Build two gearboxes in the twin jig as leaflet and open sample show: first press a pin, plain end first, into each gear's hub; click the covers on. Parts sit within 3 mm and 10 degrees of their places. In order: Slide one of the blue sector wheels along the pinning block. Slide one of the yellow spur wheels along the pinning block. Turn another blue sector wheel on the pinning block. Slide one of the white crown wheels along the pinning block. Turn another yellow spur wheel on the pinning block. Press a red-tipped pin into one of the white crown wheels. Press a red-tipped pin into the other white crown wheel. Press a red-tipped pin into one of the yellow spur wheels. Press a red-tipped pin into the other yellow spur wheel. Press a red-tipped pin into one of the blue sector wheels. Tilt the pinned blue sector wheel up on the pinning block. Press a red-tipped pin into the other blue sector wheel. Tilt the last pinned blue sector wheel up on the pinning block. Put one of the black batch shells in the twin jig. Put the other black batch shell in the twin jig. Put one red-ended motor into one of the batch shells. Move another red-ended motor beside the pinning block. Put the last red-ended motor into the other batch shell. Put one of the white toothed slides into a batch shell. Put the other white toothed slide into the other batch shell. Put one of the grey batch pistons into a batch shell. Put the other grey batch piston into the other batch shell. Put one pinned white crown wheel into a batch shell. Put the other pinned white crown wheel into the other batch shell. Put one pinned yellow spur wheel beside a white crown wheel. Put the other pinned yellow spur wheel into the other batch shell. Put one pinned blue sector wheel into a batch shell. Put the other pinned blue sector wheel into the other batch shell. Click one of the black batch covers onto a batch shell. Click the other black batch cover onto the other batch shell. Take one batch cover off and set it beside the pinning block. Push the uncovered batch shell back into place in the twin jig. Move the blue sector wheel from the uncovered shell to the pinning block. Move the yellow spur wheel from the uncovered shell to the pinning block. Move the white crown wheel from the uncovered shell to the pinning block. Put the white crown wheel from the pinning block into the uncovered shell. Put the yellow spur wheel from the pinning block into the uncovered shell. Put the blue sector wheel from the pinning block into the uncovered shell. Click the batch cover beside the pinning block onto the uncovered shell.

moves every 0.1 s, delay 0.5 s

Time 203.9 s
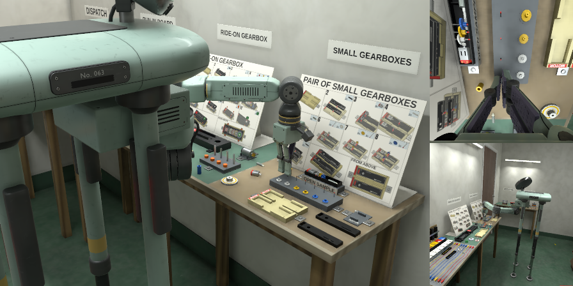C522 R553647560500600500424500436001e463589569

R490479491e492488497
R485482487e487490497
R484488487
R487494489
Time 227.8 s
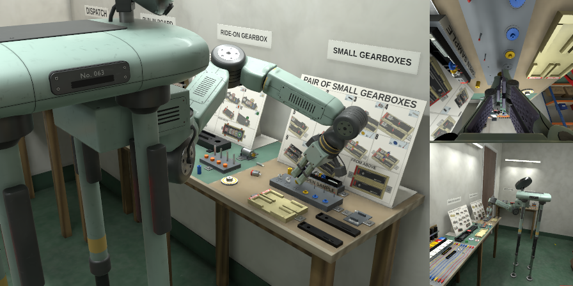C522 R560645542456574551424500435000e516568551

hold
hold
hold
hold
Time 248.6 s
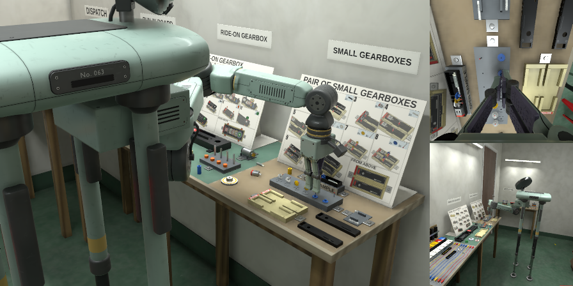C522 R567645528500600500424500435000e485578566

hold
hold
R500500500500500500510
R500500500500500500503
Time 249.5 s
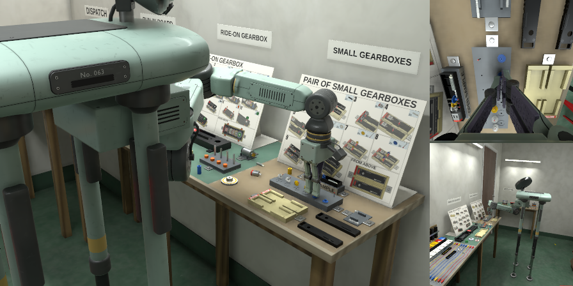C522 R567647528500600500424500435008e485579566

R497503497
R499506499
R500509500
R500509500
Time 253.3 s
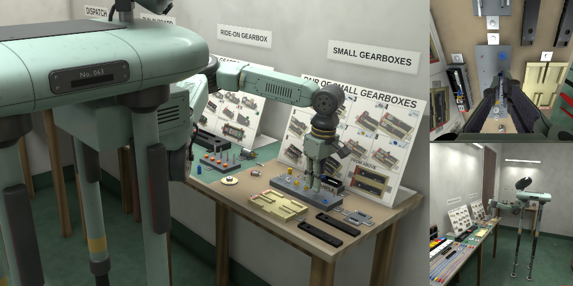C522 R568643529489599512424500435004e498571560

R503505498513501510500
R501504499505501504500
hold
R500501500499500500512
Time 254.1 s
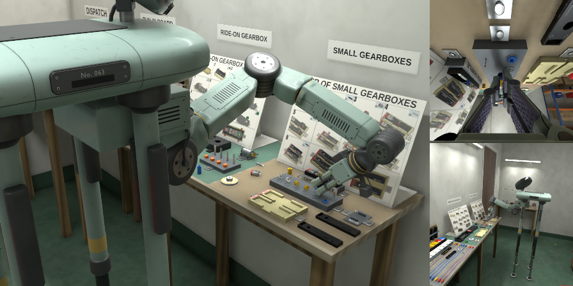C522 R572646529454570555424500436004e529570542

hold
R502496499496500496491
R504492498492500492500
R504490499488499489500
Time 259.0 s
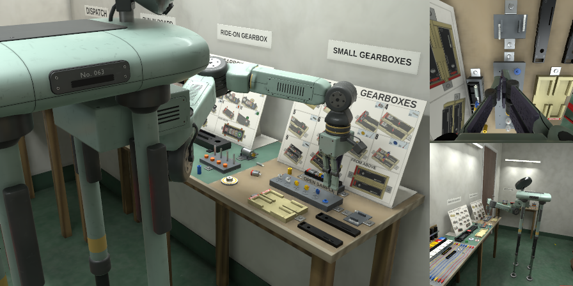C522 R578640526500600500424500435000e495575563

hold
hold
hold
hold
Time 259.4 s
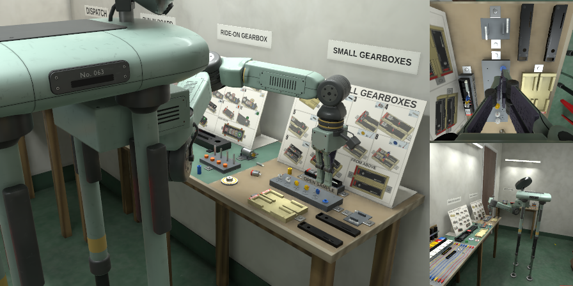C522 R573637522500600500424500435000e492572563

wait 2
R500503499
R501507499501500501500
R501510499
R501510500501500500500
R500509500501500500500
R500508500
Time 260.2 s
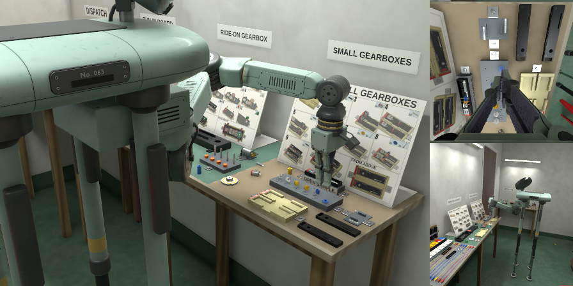C522 R573637522500600500424500435000e492573563

R500507500
R500506500
R500504500
hold
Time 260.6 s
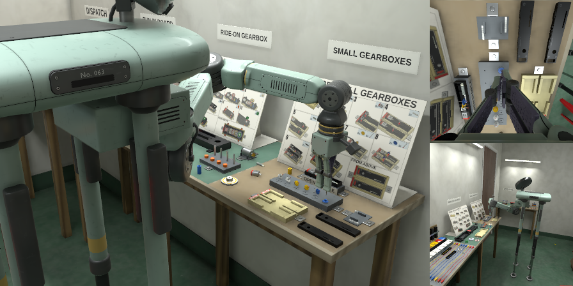C522 R573641521499600502424500435000e494574563

hold
hold
hold
R499501501499500499500
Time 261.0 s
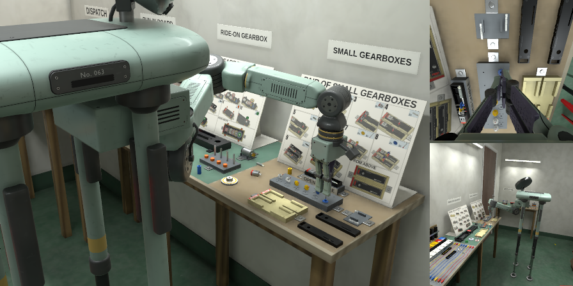C522 R573643521499600502424501435000e494575563

R499502502498500499500
R499504501
R500505500
R500504500
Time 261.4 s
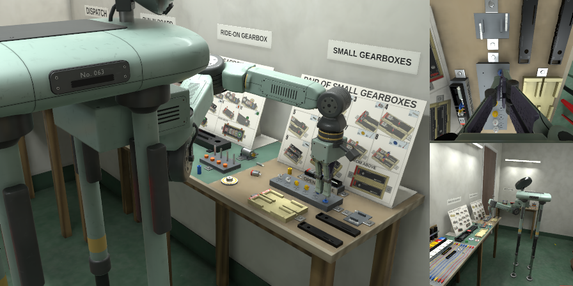C522 R573644521499600502424501435000e494575563

hold
hold
hold
R500502500
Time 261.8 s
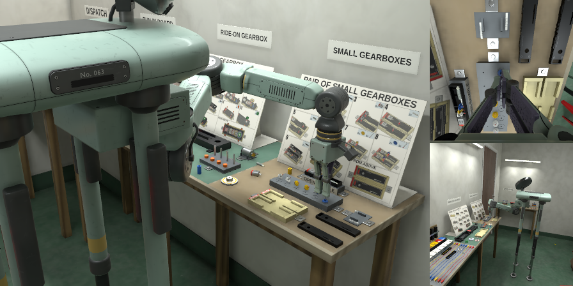C522 R572645522500600500424500435000e493576564

R500503500
R500504500
R501504500
R501503500
hold
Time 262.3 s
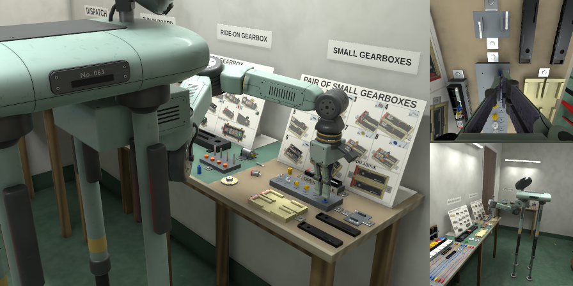C522 R573645522500600500424500435000e493576564

hold
R499500500500500500510
R499500500500500500503
hold
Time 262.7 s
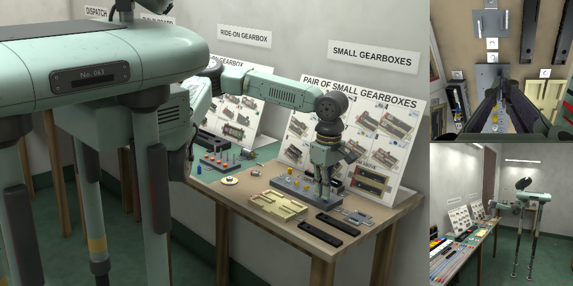C522 R573647522500600500424500435000e493577564

R500497500
R500494499
R498494496
R496497493
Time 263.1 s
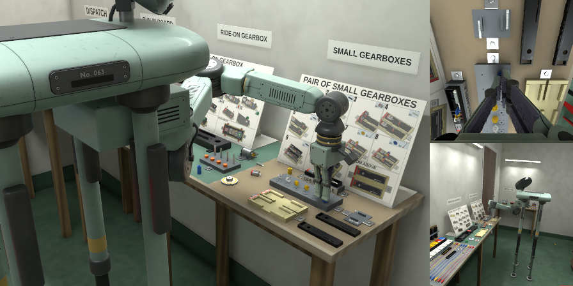C522 R573647522500600500424500435008e493577564

R496501495
R499504498
R500508500
R500510500
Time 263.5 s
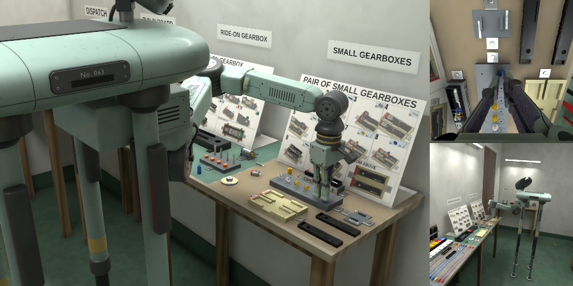C522 R572646522500600500424500435008e493576564

R500508500
hold
hold
R499501500
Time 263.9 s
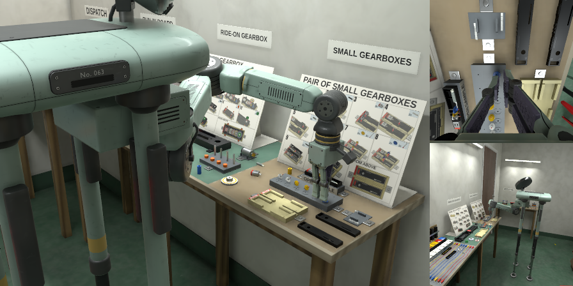C522 R571646520500600500424500435008e493577564

R499496500
R502496503
R505497506
R504501505
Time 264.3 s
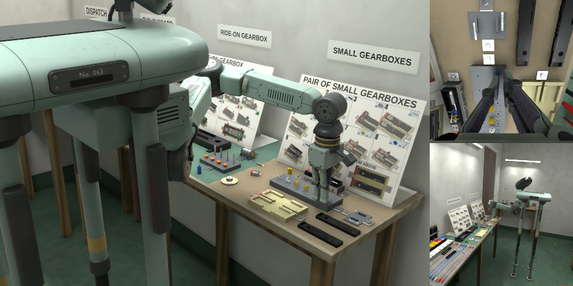C522 R572647520501600500424501435008e493577564

R502504502
R500506500
R500505500
R500503500
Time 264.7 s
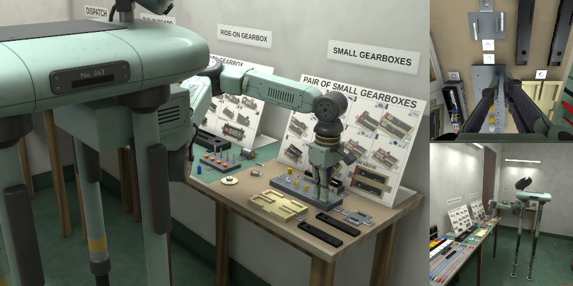C522 R572646521500600500424500435008e493576564

hold
hold
R500500500500500500492
hold
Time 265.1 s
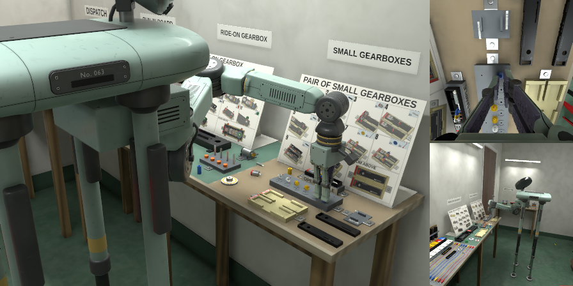C522 R573648522500600500424500435008e493577564

hold
hold
hold
hold
hold
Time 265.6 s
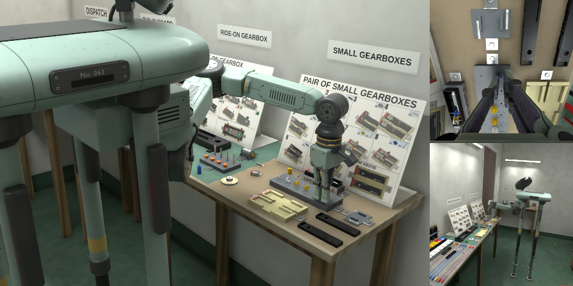C522 R573648522500600500424500435006e493578564

hold
R500495500
R500490500
R500489500
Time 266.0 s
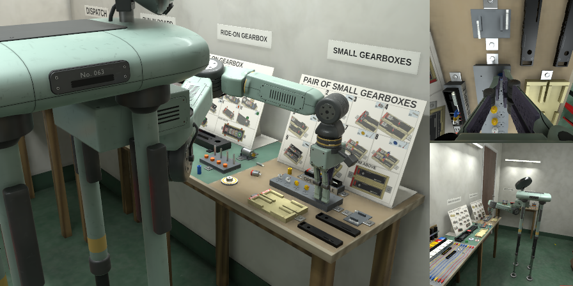C522 R573648522500600500424500435004e493578564

R500491500501500501500
R502494501506500506500
R504496502513500511500
R506498502519500515500
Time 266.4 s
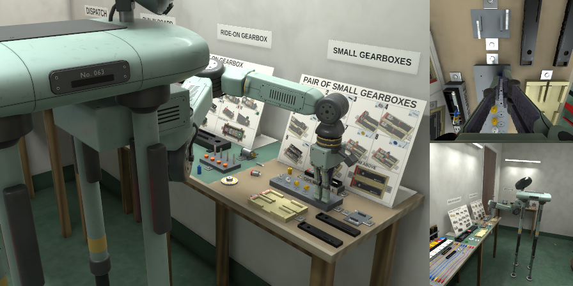C522 R573647522500600500424500435004e493577564

R506499503522500518500
R506501502523500519500
R506503501523500519500
R505505500523500519500
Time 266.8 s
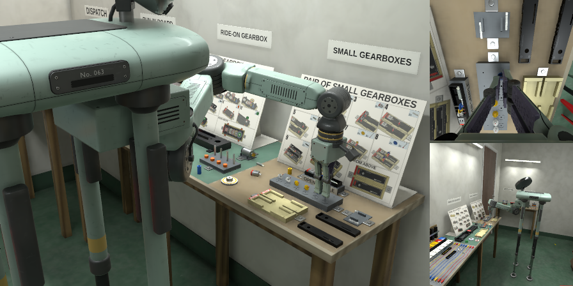C522 R573644522495600506424500435004e500572560

R504506499520500516500
R503505499512501510500
R501504499505501504500
hold
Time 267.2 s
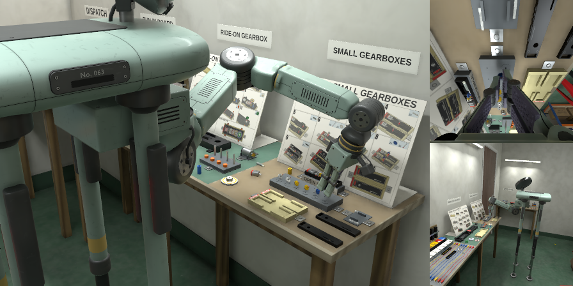C522 R576644523470589535424500435004e523568546

R500501500500500499512
hold
R501499499
hold
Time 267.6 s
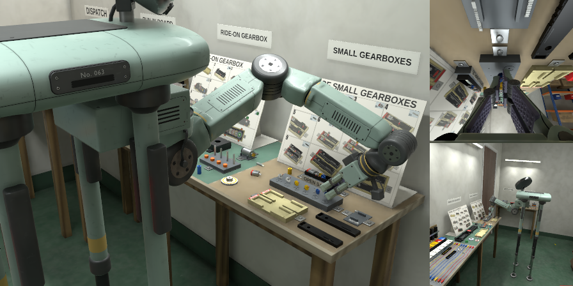C522 R577646523454571554424500435004e535571536

hold
hold
hold
hold
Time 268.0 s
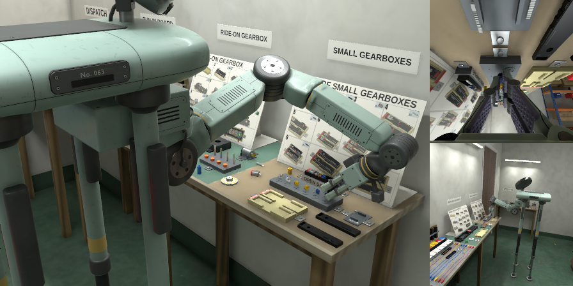C522 R577646523455571554424501435004e535571536

hold
hold
hold
R496489503499500499516
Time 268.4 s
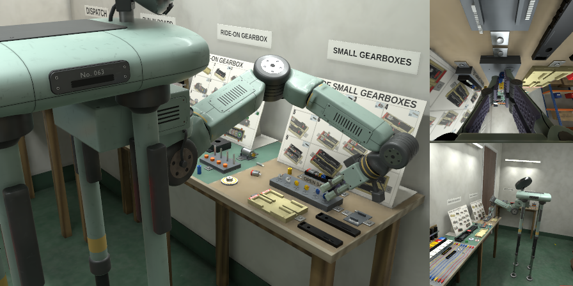C522 R577646522455571554424500436017e535571536

R492477507497500498500
R486466514496500497500
R480463521495500496500
R474463527495499496500
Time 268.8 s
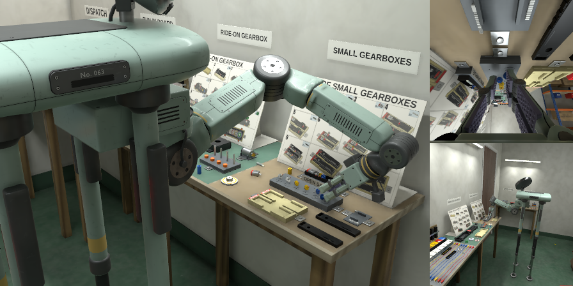C522 R577646522455571554424500435018e535571536

R471468530495499496500
R468479534494500496500e445487524
R464489537494500496500e443505531
R463496539494499496500e442511530
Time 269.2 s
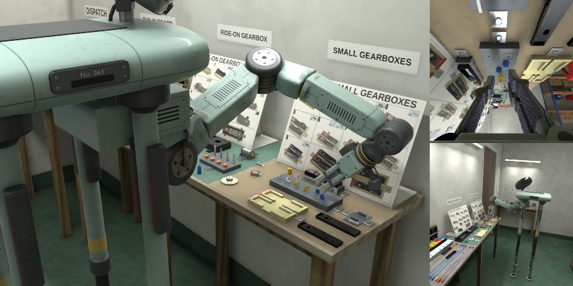C522 R573636526457575551423500436034e523562542

R463499539495499496500e441507522
R463500538495500496500
R463500537495500496500
R463500537495500496500
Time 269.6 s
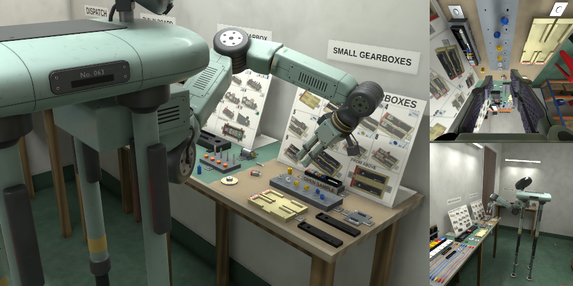C522 R561624539463581545423500436034e500556552

R463500539495499495500
R463500538495499495500
R463500538495500496500
R463500538495500496500
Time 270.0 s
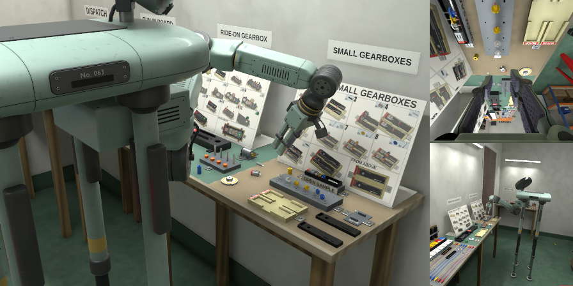C522 R545624555468587538424500436034e476559559

R463500538494500496500
R463500539494500496500
R462500540495500495500
R463500538495500495500
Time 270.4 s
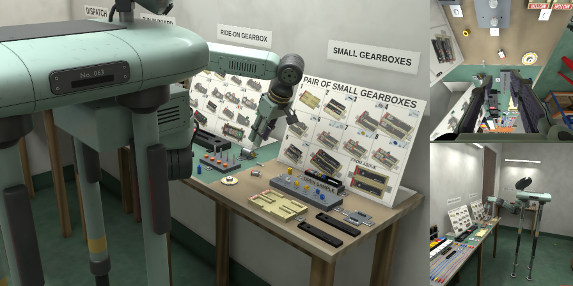C522 R529624572475592531424501435034e452563559

R463499537495500496500e474508490
R463500537495500496500e479506491
R463500538495500496500
R463500538495500495500
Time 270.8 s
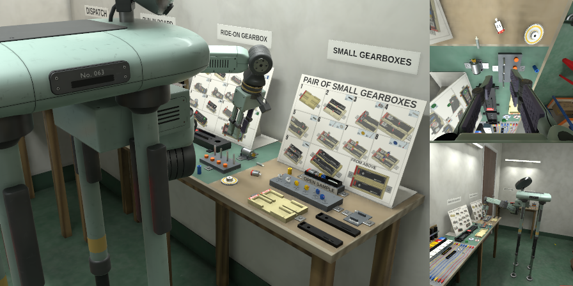C522 R513624588480596522424500435034e435569556

R462500539495499495500
R462500539495499496500
R463500539495500496500
R466499536496500496500
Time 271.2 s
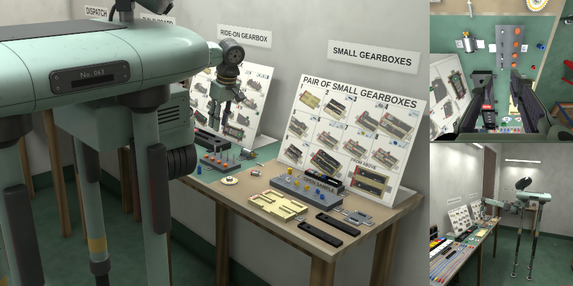C522 R498623604487598515424500435034e425573552

R468499533496500496500
R475500525497500497500
R484500518498500498500
R493500509
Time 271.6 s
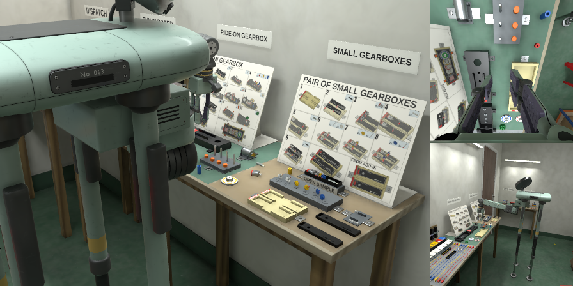C522 R482623620494600506424500434034e423578553

hold
R500500500
hold
hold
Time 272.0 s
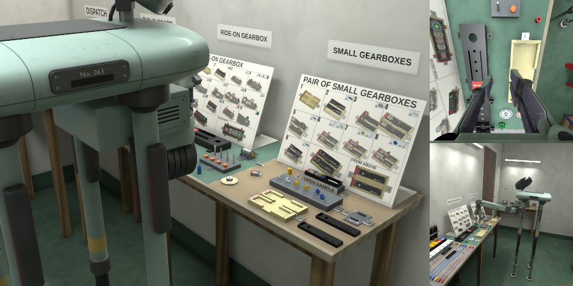C522 R469623632500600500424500435034e426580555

B500502500
B501505500
B501509500
B501513500
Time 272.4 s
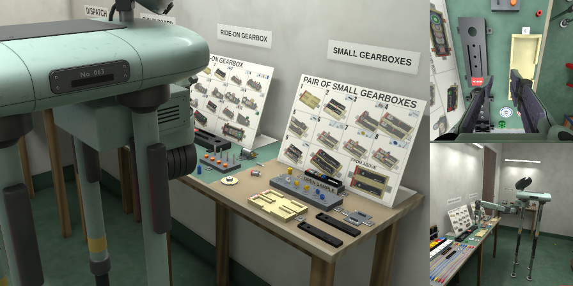C522 R468623634500600500424500435034e427580556

B501516500
B502520500
B502523500
B503526500
